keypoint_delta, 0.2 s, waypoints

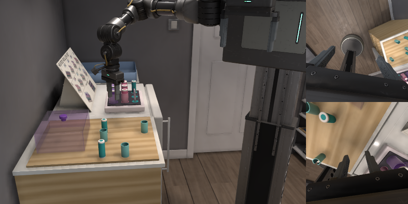R -184 481 1297, 0 100 0, -71 0 70, 42. L 240 142 768, 0 100 0, -85 0 53, 110. Base. Camera 622, 0 37 93, 100 0 0

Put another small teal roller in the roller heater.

R487503440501500500501501500 L500500500 B500500500
